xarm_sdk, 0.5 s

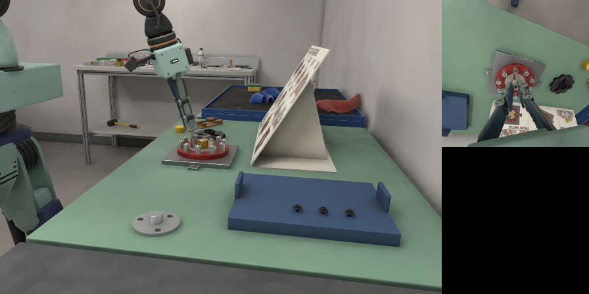R 417 163 940, 26 16 -95, -52 85 0, 13. Base. Camera 623 -681 1137, -14 95 -29, 99 15 2
arm.set_servo_cartesian([416.5, 162.7, 940.0, -180.0, 17.8, -148.3])
arm.set_gripper_position(80)
base.move(0.0, 0.0, 0.0)

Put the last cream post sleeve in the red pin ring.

arm.set_servo_cartesian([418.3, 161.0, 922.2, -180.0, 17.8, -148.3])
arm.set_gripper_position(69)
